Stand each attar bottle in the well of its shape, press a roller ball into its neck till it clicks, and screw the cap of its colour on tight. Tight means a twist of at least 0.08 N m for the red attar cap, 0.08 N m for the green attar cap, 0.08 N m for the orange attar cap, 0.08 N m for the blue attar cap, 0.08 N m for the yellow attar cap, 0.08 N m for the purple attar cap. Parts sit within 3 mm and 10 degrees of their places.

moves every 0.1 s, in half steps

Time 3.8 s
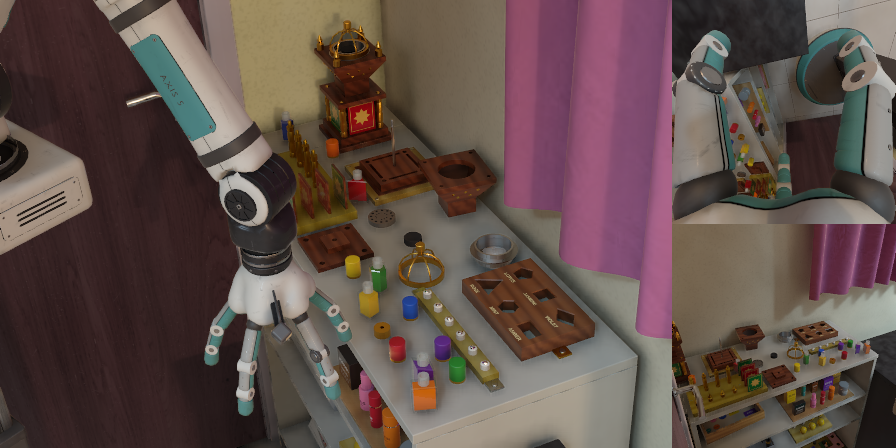C533 R465716508500600500429500570158t500410647i585472647m553573647r447573647l415472647e413571535

R497498501i498501500m499499500r501499500l502501500
Ri492503502m495493502r505493502l508503502
Ri473509506m484477506r516477506l527509506
Ri473509505m484477505r516477505l527509505
Ri473509503m484477503r516477503l524508503
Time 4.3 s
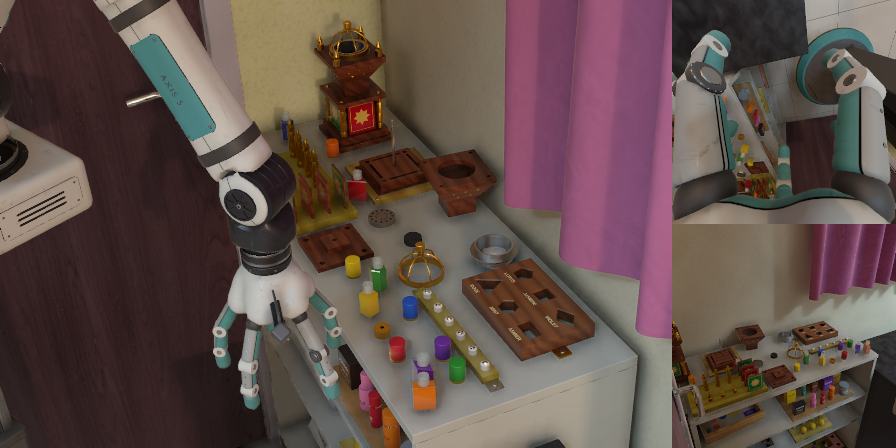C533 R465716508500600500429500570135t500410647i565479652m540555652r460555652l435479652e412571536

Ri473509500m483478500r517478500l516505500
Ri474508497m484478497r516478497l512504498
Ri474508495m485480496r515480495l509503497
Ri475508492m487482495r510486495l508502497
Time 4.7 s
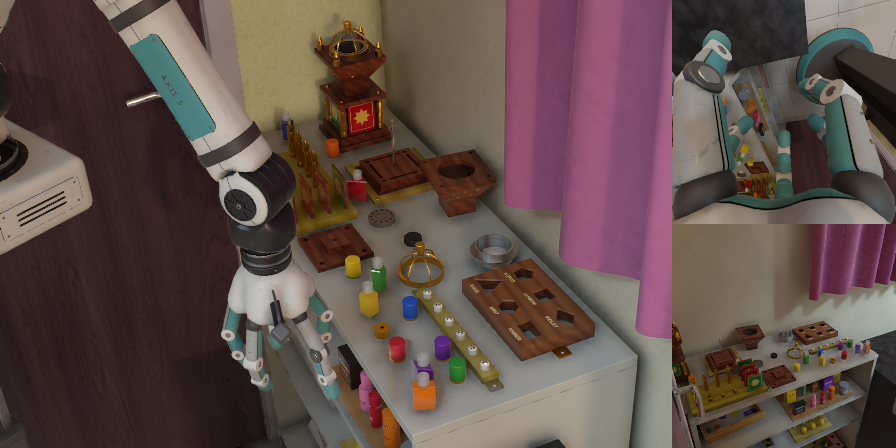C533 R465716508500600500429500570092t500410647i533489650m521529650r479529650l453485650e412571536

Ri476508490m490487497r506492497l508502496
Ri478507488m494492498
Ri479507486
Ri481506484
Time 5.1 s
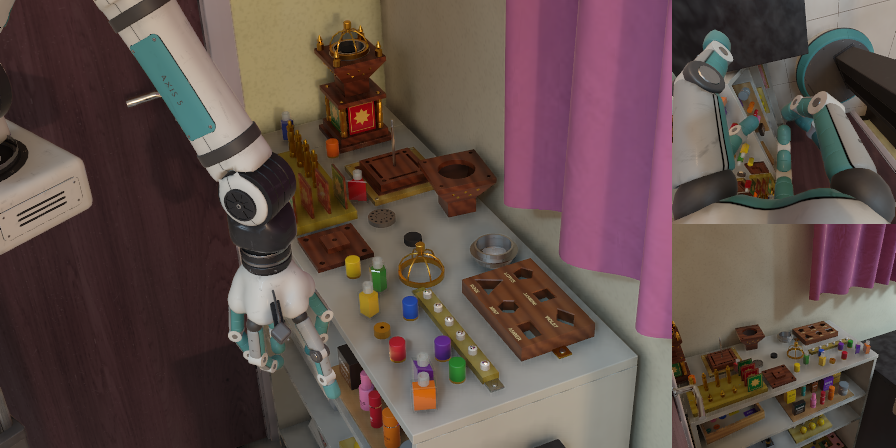C533 R465716508500600500429500570076t500410647i506498637m512517647r484522647l461487647e412571536

Ri482506483
Ri484505481
Ri486505480
R497498501i490503481
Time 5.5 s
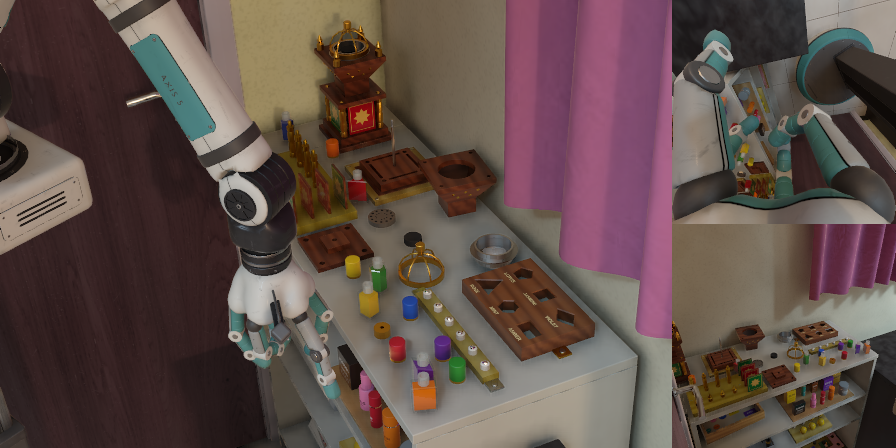C533 R465716508500600500429500570075t500410647i487504618m512517647r484522647l461487646e412571536

Ri494502485
Ri498501488
Ri500500490
Ri500500492
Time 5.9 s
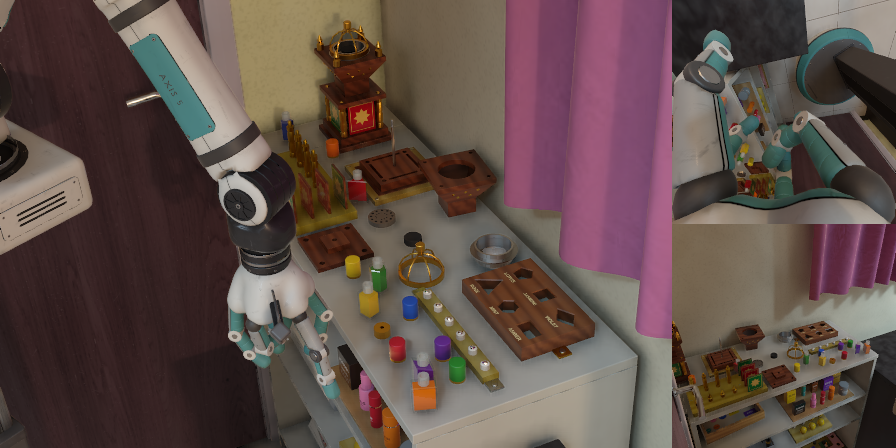C533 R465716508500600500429500570075t500410647i480507597m512517647r484522647l461487646e412570536

B501500500
Ri500500498 B507502500
R499498502 B518506500
B530510500
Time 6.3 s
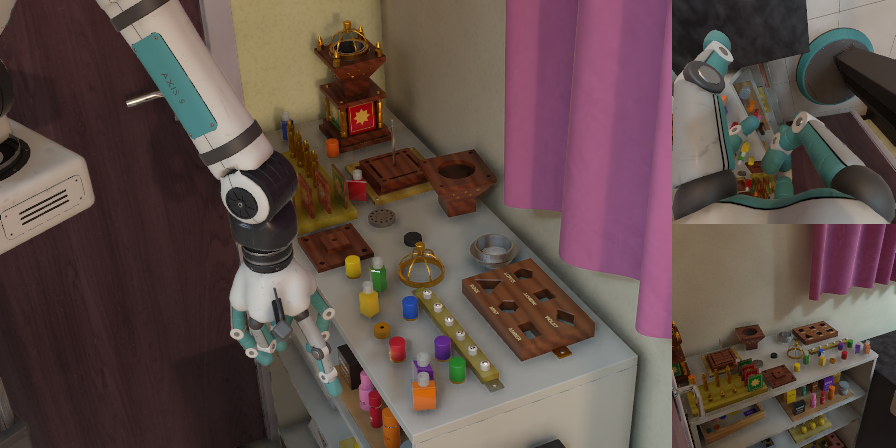C533 R466716510500600500429500570075t500410647i480507593m512517647r484522647l461487646e414570539

B539513500
B545514499
B547515499
B545515500
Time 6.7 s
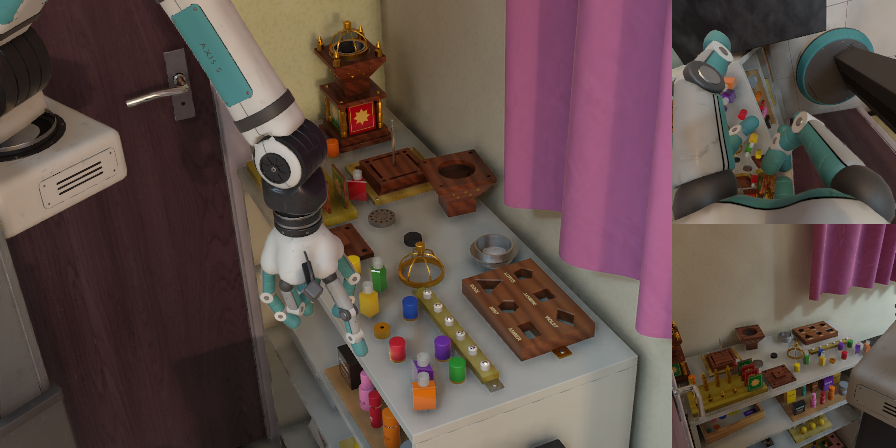C533 R475716529500600500429500570075t500410647i480507593m512517647r484522647l461487646e423570556

B541513500
B533510500
B523507500
B511504500
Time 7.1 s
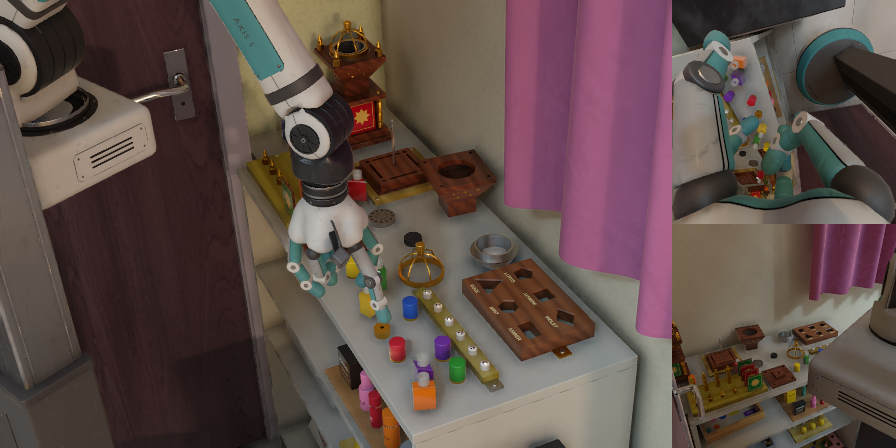C533 R482716543500600500429500570075t500410647i480507593m512517647r484522647l461487646e430570570

hold
hold
hold
hold
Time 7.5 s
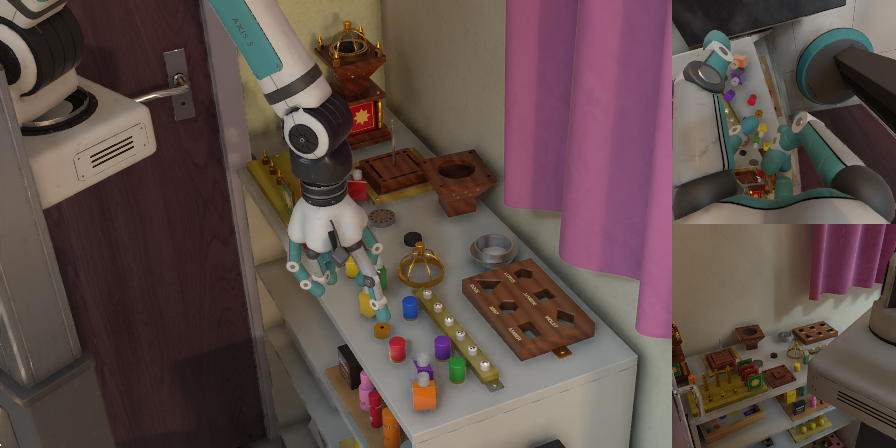C533 R482716543500600500429500570075t500410647i480507593m512517647r484522647l461487646e430570570

hold
hold
hold
hold
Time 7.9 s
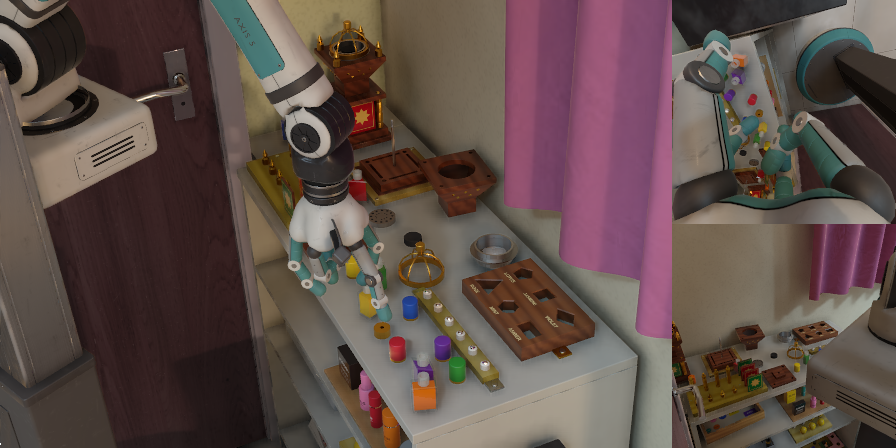C533 R482716543500600500429500570075t500410647i480507593m512517647r484522647l461487646e430570570

hold
hold
Re492504504
R499496502e487510508
R497496501e482512509
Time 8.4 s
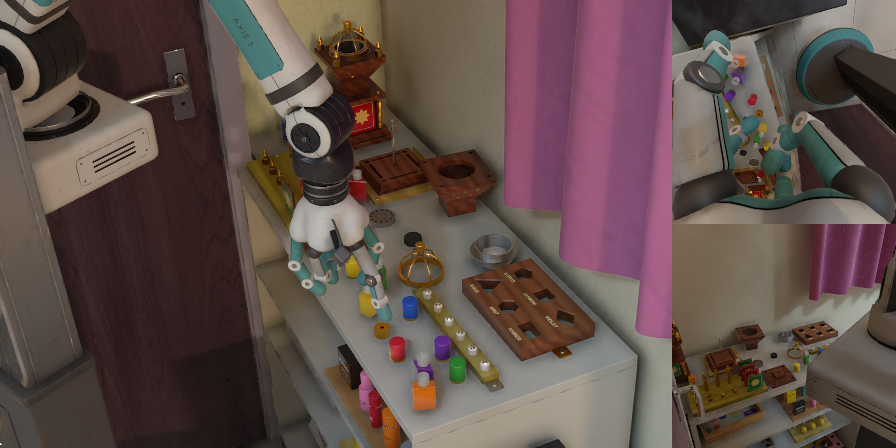C533 R482716543500600500429500570075t500410647i480507593m512517647r484522647l461487646e429572571

Re482514511
Re479518512
Re477522513
Re475524513
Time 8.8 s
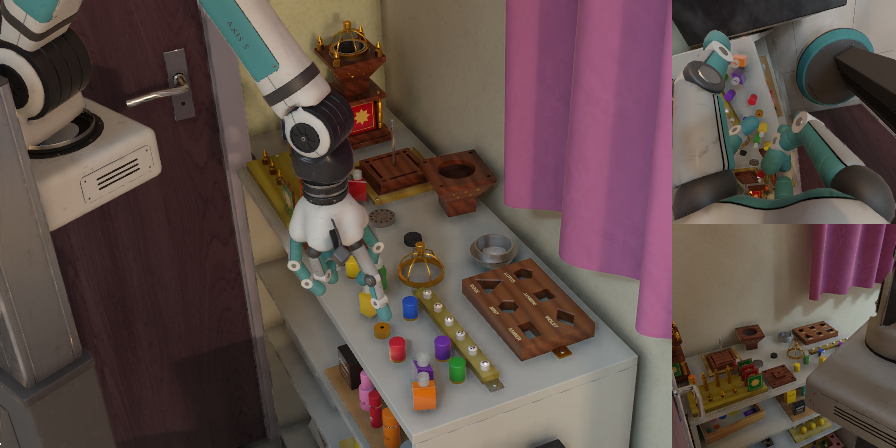C533 R482716543500600500429500570075t500410647i480507593m512517647r484522647l461487646e424575574

Re475524513
Re477526513
Re477526513
Re477528511
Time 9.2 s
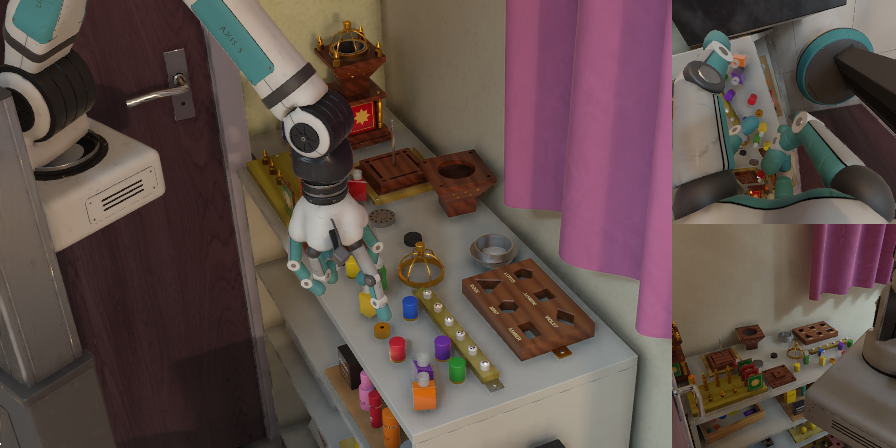C533 R482716543500600500429500570075t500410647i480507593m512517647r484522647l461487646e419581576

Re479526512
Re482524509
R499500502e487520508
Re490516505
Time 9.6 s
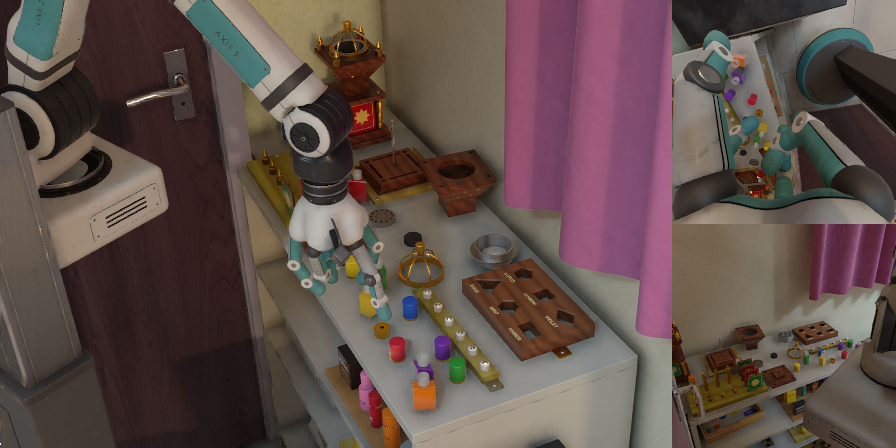C533 R482716543500600500429500570075t500410647i480507593m512517647r484522647l461487646e415586579

hold
hold
hold
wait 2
Rt500506501m494492500
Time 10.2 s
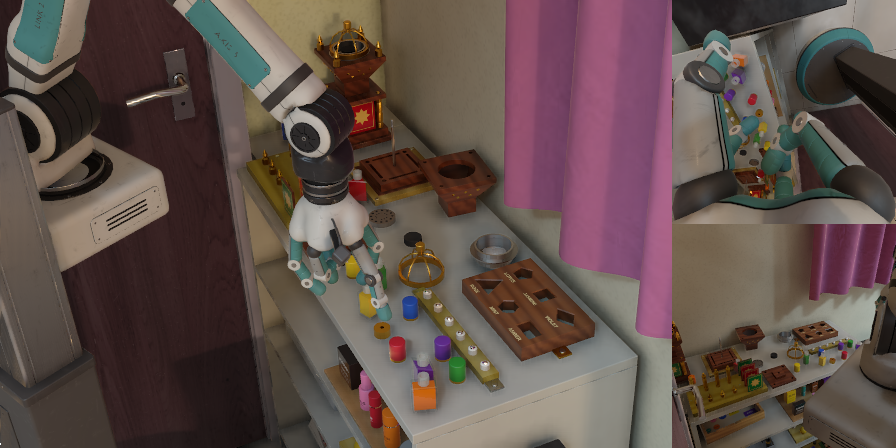C533 R482716543500600500429500570075t500410647i480507593m512517647r484522647l461487646e414587579

Rt500528504m487482488
Rt500551504m487481486
Rt500550499m487482484
Rt500536495m489484482
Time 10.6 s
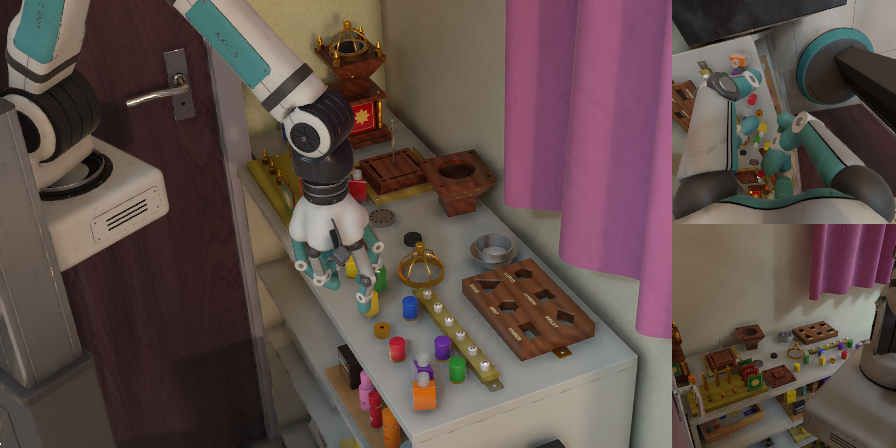C533 R482716543500600500429500570032t500457651i480507593m498498634r484522647l461487646e414587579

Rm491487483
Rm494492486
Rm497496489
Rm497497490
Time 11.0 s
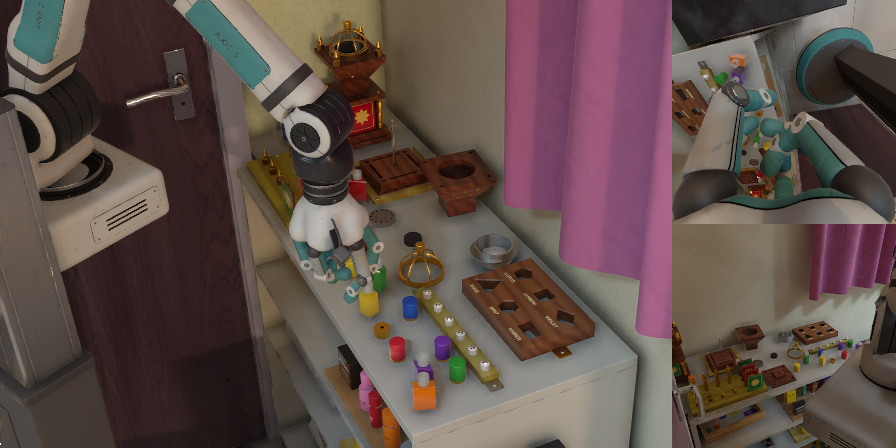C533 R482716543500600500429500570030t500474646i479507591m490487617r484522647l461487646e414587579

Rm498497490
Rm498497489
Rm499497489
R499500502
R500502513500504500500
R499502529497512501500
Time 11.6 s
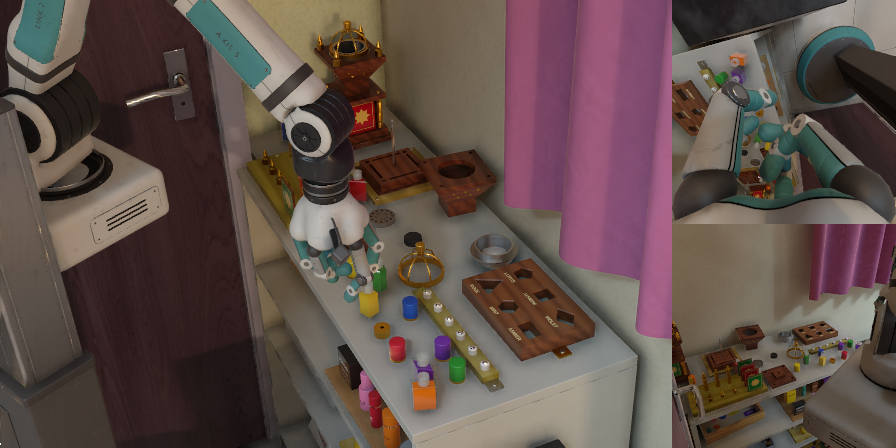C533 R482716545500600500431500572030t500474646i479507588m490487612r484522647l461487646e414587579

R498504556497522503500
R500508582496530505500
R501512599496536507500
R501512606496540507500
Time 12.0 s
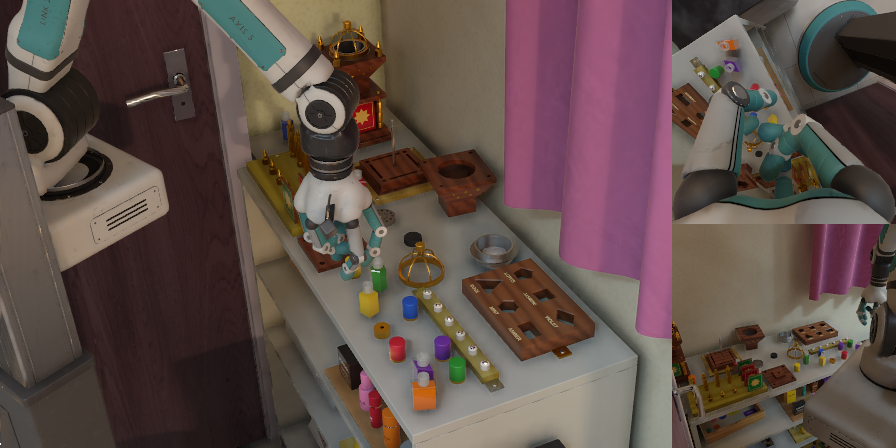C533 R482719563495600497449500586030t500474646i479507588m490487612r484521647l461487646e414586585

R498514607497540508500
R500514608497540508500
R500516608497542508500
R500518608500542506500
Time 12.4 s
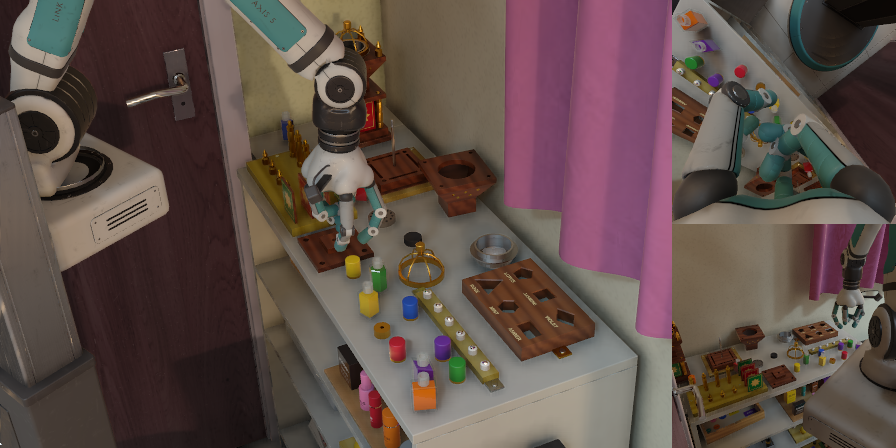C533 R482722587489599496478501597030t500474646i479507588m490487612r484522647l461487646e418587592

R501518606500542506500
R501518604502542507500
R501518606501542509500
R499518605501542509500
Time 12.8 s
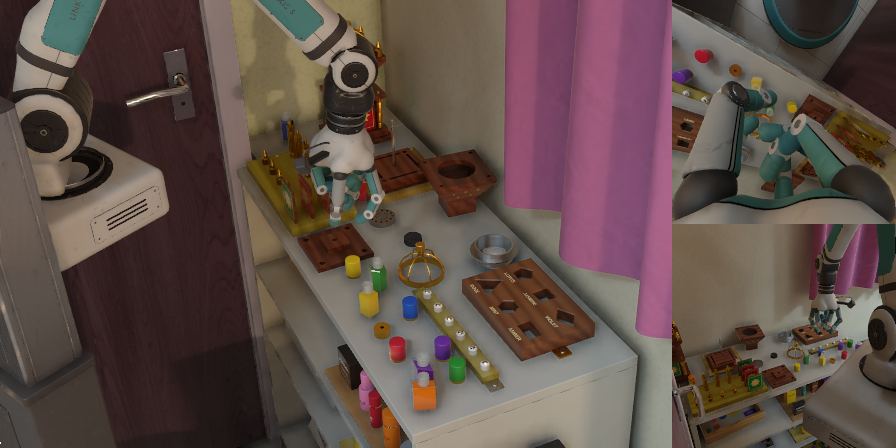C533 R482726610482598500509501600030t500474646i479507588m490487612r484522647l461487646e424590600

R499520605504542508500
R499520603504542508500
R501520604504540508500
R501518604504540506500
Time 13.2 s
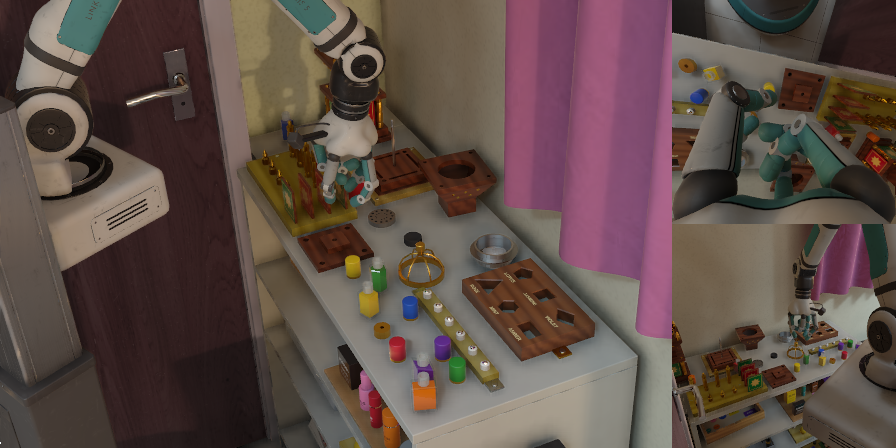C533 R482731633478597508538501592030t500474646i479507588m490487612r484522647l461487646e430594608

R499518603506542506500
R499518603506542506500
R502520602506542506500
R502520602507542504500
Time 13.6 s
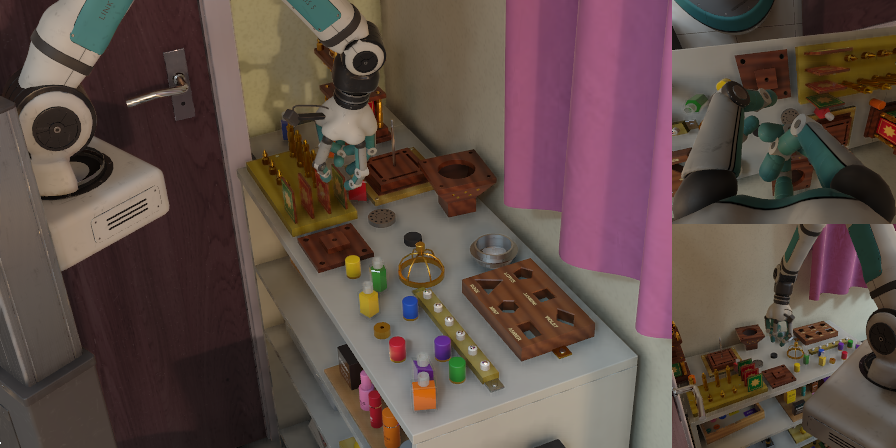C533 R482735656477596517565502576030t500474646i479507588m490487612r484522647l461487646e434599617

R500520601509542505500
R499518603509542505500
R501518604509542505500
R501520604509542503500
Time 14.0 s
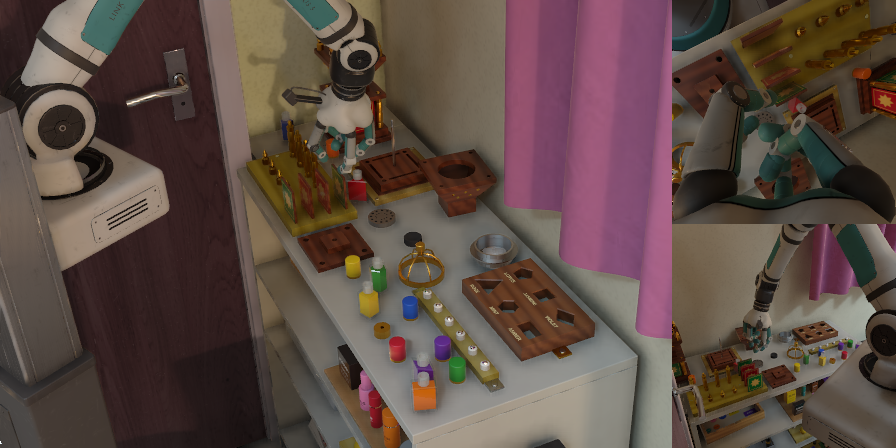C533 R482740680480594529585502553030t500474646i479507588m490487612r484522647l461487646e436604626

R500522601508542503500
R502520602508542503500
R502520602510542501500
R500522601510542501500
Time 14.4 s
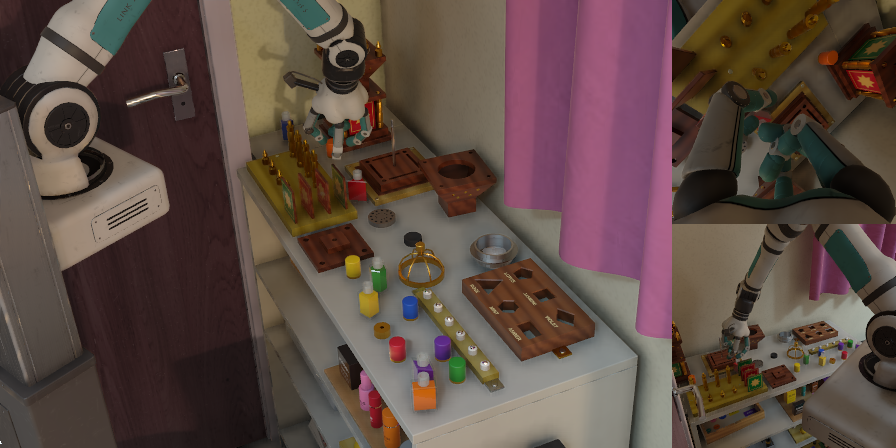C533 R482745703489592538597502525030t500474646i479507588m490487612r484522647l461487646e436610636

R500524601510542501500
R503524600511542499500
R503522594509540499500
R502520583507536498500
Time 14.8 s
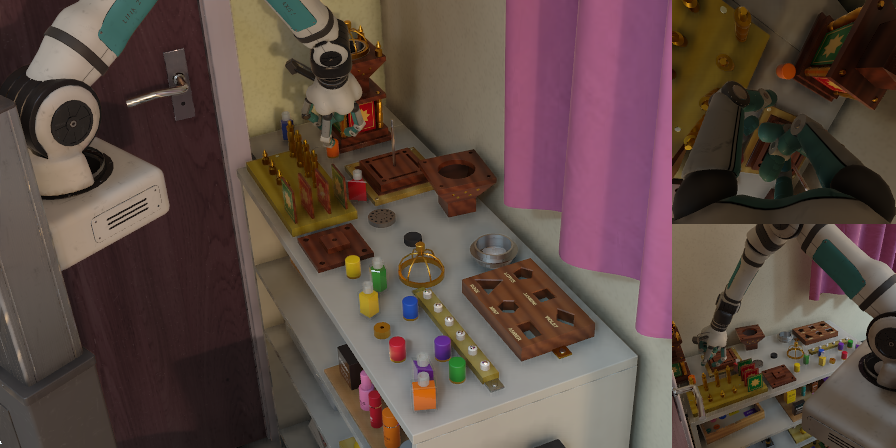C533 R482750725500589545600502495030t500474646i479507588m490487612r484522647l461487646e435618646

R503514560507526498500
R503508537505516497500
R504500514
R504498501503502499500
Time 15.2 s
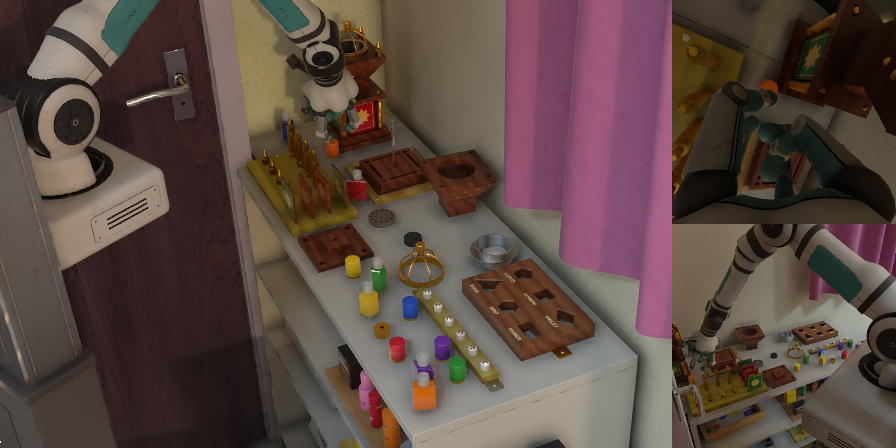C533 R482752732506588547599501485030t500474646i479507588m490487612r484522647l461487646e433621651

hold
hold
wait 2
R501498496
R502498494
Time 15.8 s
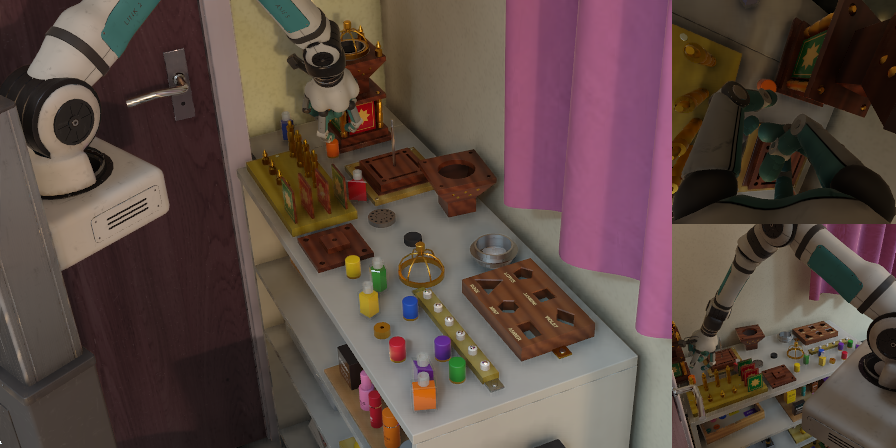C533 R483752732506588547599501485030t500474646i479507588m490487612r484522647l461487646e433622651

hold
hold
R499496496
hold
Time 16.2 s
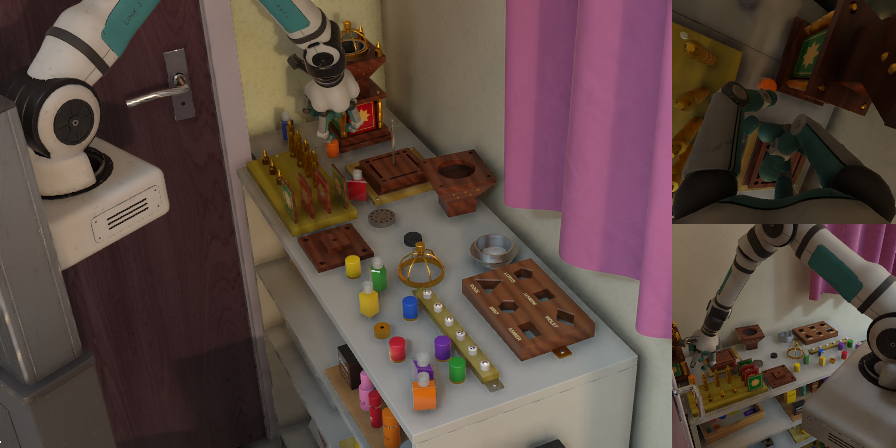C533 R483752732506588547599501485030t500474646i479507588m490487612r484522647l461487646e433621651

R499500497
R497504503
R492510510
R487518515500502500500
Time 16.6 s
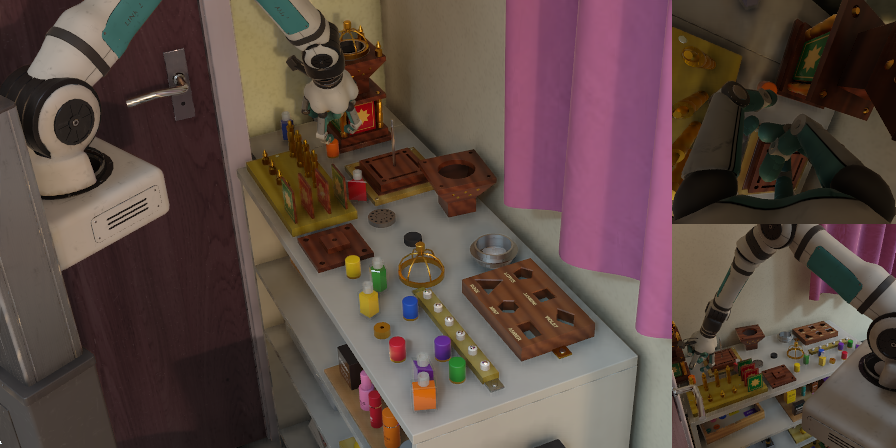C533 R482754733506588547599501485030t500474646i479507588m490487612r484522647l461487646e433622652

R484526518
R484532518
R487536513
R494538506
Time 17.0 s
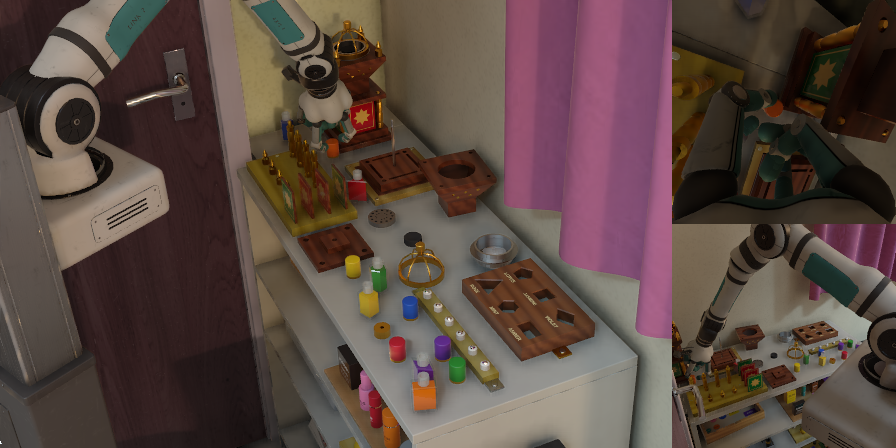C533 R479762737507588547599501484030t500474646i479507588m490487612r484522647l461487646e433628656

R497534501
R499524497
R499514497
hold
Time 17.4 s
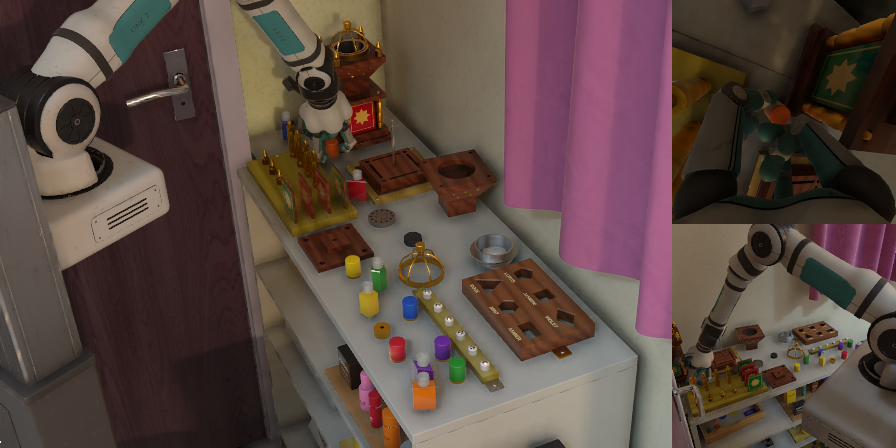C533 R479767737507588547599501484030t500474646i479507588m490487612r484522647l461487646e434632658

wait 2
Rt500506500r503496500
hold
Rr503496500
hold
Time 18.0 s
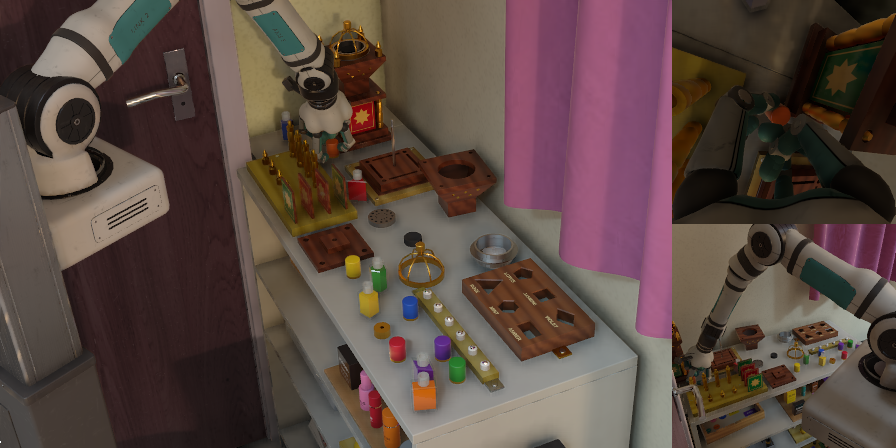C533 R479767737507588547599501484024t500479646i479507588m490487612r487519647l461487646e434632658

hold
Rt500502500r502497499
Rt500503499
Rt500505499r503496498
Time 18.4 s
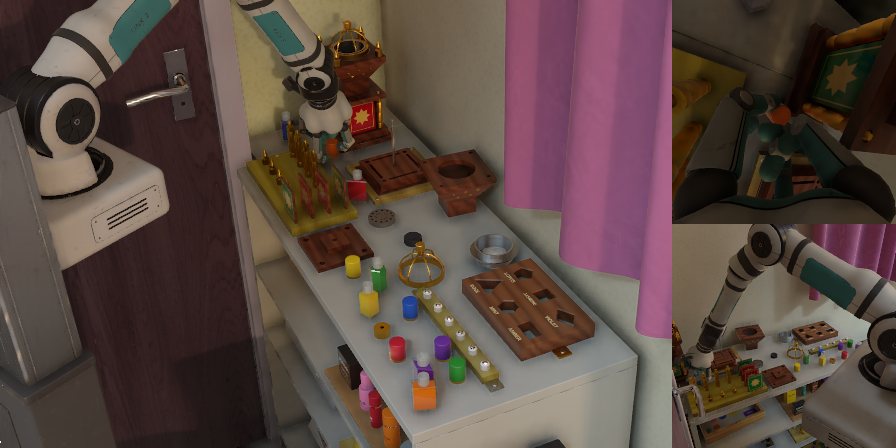C533 R479767737507588547599501484023t500480647i479507588m490487612r488517647l461487646e434632658

Rt500505498r503495497
Rt500505498r503494497
Rt500505497r502493497
Rt500504497
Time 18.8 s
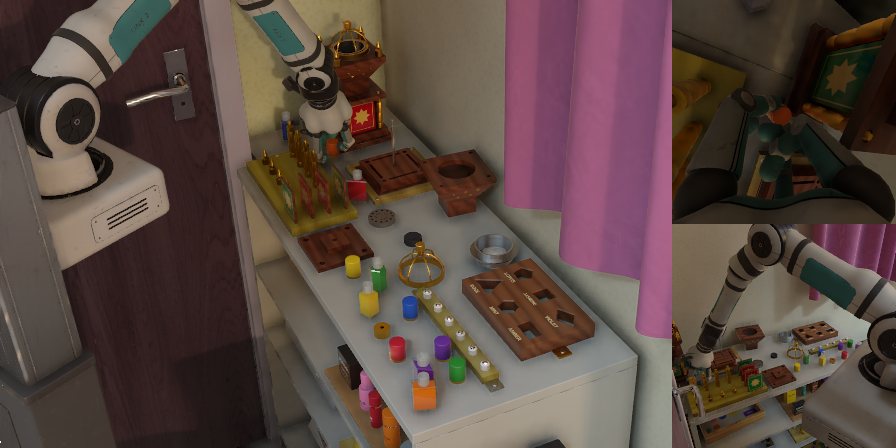C533 R479767737507588547599501484021t500481646i479507588m490487612r488517647l461487646e434632658

Rr502492496
R501496498
R501492498
R499486496
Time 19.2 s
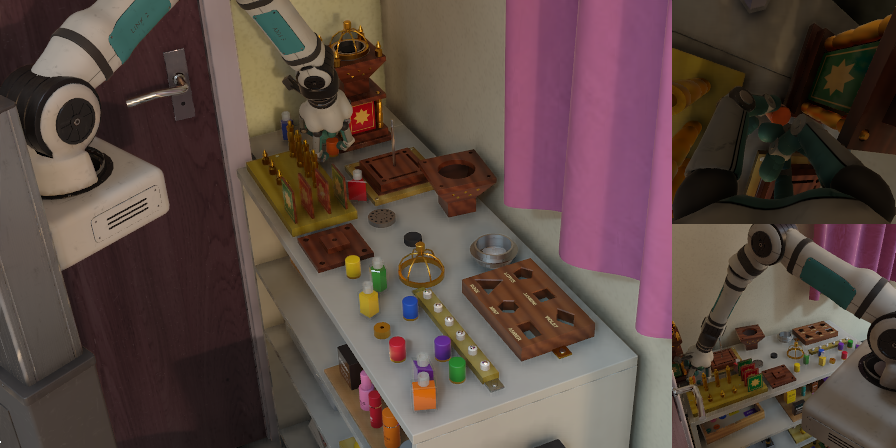C533 R479766738507588547599501484022t500481646i479507588m490487612r487516646l461487646e434632658

R499480496
R502474494
R505472485
R519466462498504499500
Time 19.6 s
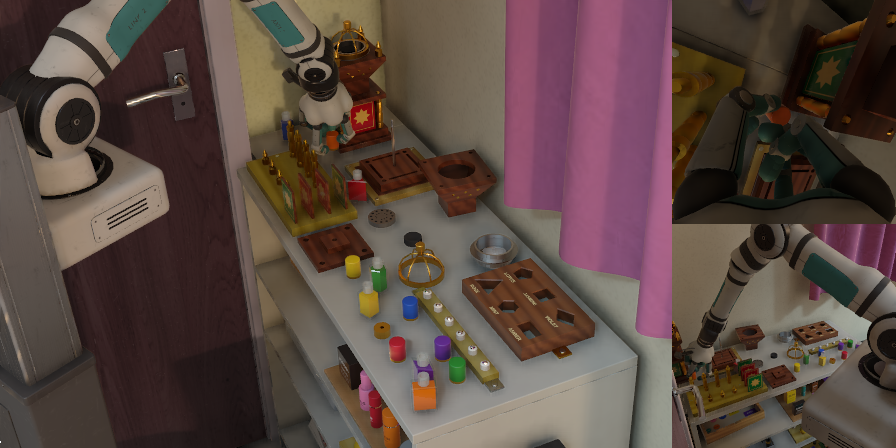C533 R480761735507588547599501484022t500481646i479507588m490487612r487516646l461487646e433628656

R535462438497508501500
R550464420497510501500
R557468411497510501500
R561474411497510501500
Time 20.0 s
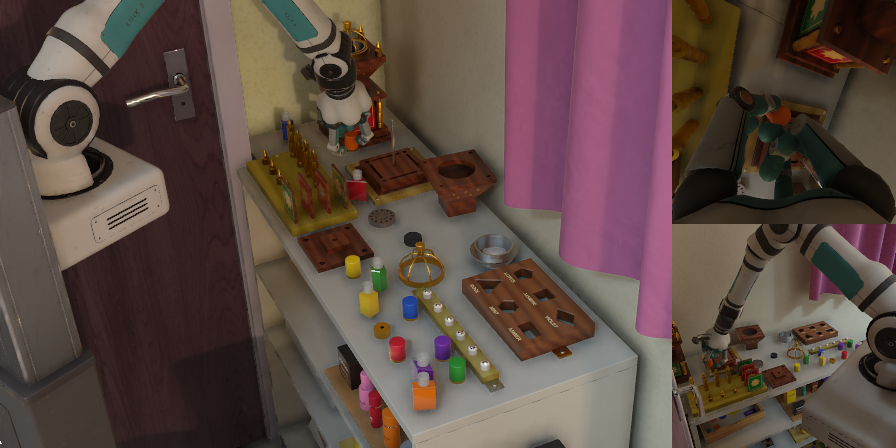C533 R491754718510589545597501477022t500481646i479507588m490487612r487516646l461487646e436620647

R562480409497512501500
R557488405497514501500
R553498404498514499500
R546510401500512500500
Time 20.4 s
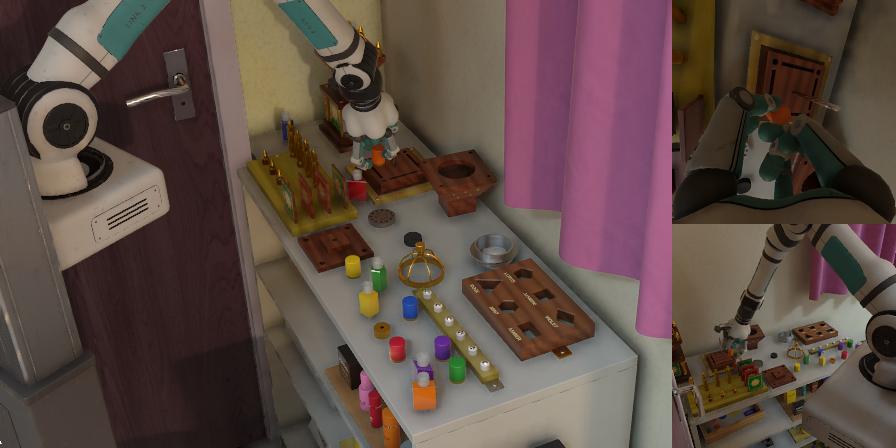C533 R503752698514589543594501467022t500481646i479507588m490487612r487516646l461487646e442616637

R540522399500514500500
R534530398501514498500
R529534400503514497500
R525534405503514499500
